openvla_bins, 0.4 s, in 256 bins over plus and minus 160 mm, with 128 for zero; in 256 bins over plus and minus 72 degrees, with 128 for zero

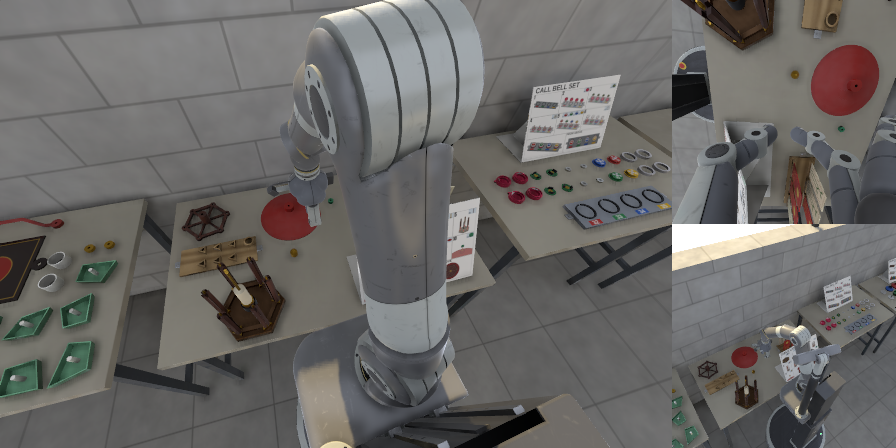R -74 -30 803, -3 54 84, -28 -81 51, 17, tips 0 -21 176, 30 122 159, 0 19 178, -30 125 157. Base. Camera 1681, 0 -58 -81

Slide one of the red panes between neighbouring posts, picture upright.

198 101 158 129 129 129 29 128 128 128 128 128 128 128 128 128 128 128 128 128 128 128
